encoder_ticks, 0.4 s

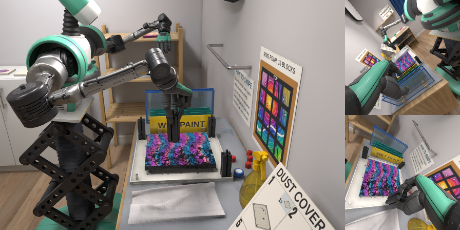R joints 19 82 3 101 113 -80 -48, 441 -378 260, 2 1 -100, 49 87 2, 24, tips 15 27 124, 24 66 125, 6 66 125, -10 43 56, -22 42 51. L joints 57 73 -29 104 130 -92 -60, 400 258 315, -2 -21 -98, 9 97 -21, 14, tips 15 -27 125, 15 -67 125, 6 -43 74, -10 -40 66, -21 -39 60. Torso joints 239. Base. Camera 416 -1201 613, 2 92 -39, 100 -3 -2
2265,2980,2086,3202,3331,1138,1499,24,15,27,124,24,66,125,6,66,125,-10,43,56,-22,42,51,2702,2874,1720,3234,3522,997,1370,14,15,-27,125,15,-67,125,6,-43,74,-10,-40,66,-21,-39,60,239,0,0,2048

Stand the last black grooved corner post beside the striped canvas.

2073,2847,2356,3287,3305,965,1422,9,17,54,114,22,53,121,5,53,120,-10,43,56,-21,42,52,2704,2877,1723,3236,3525,996,1372,14,15,-27,125,15,-67,125,6,-44,73,-10,-40,66,-22,-39,59,237,0,0,2048
